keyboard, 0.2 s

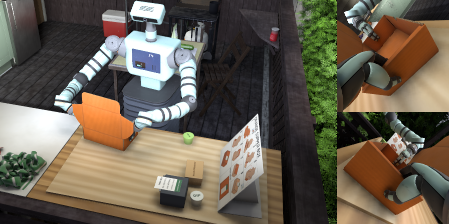R -387 1209 1614, 35 92 -15, 85 -39 -35, 17, tips 13 28 103, 17 57 105, 3 57 105. L -166 1215 1515, -4 100 0, 92 3 -40, 4, tips 14 -32 103, 19 -48 105, 3 -48 103. Base. Camera 1263, 2 56 83, 100 -4 0

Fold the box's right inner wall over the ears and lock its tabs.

R> d1 f3 s2 i2 j6 z3 thumb 0 -2 0 index 0 1 0 middle 0 1 0 L> x3
